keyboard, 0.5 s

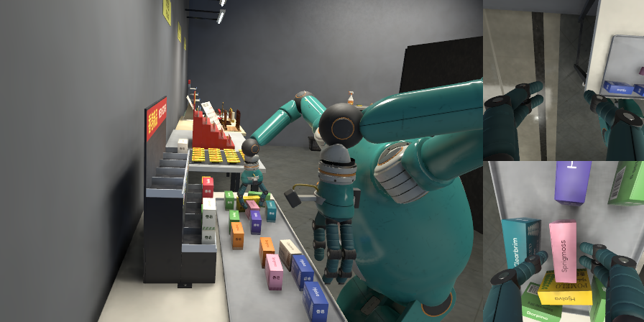R 78 506 1503, 11 99 2, -97 11 -20, 48, tips 0 -33 146, 12 33 147, -12 32 147. L 163 301 600, 0 100 0, -11 0 99, 62, tips 0 40 145, 12 -39 146, -12 -39 146. Base. Camera 1293, 1 21 98, 100 -6 0

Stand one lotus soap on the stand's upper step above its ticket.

R> f10 x29 thumb 0 8 0 index 0 -8 0 middle 0 -8 0 L> x1
